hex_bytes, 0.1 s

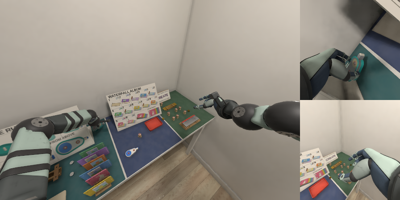R 227 301 352, -53 67 53, 64 -10 76, 33, tips 13 8 105, 13 70 105, 5 37 62, -8 34 55. L -405 645 482, -12 99 1, 54 7 -84, 22, tips 12 -15 104, 14 -62 105, 5 -38 53, -9 -36 47. Base. Camera 708, 0 63 78, 100 0 0

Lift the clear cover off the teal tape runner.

7AF7D48A687D8067968B18008008008008008008008008008008008008178F67A8800800800E88800800800800800800800800800800800800800800800
